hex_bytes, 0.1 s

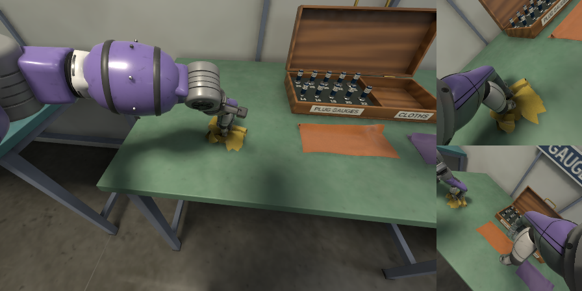R 374 138 212, -1 100 1, -17 -1 99, 46, tips 15 16 124, 21 78 125, 4 78 125, -12 77 122. L 25 372 389, 0 100 0, -39 0 -92, 0, tips 15 -34 124, 21 -49 125, 2 -47 125, -12 -47 122. Base. Head 9 49. Camera 388, 0 75 66, 100 0 0

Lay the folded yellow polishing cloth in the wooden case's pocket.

80080080080080080082E8008008008008008008008008008008008008008017F2800800800FFF800800800800800800800800800800800800800800800800800
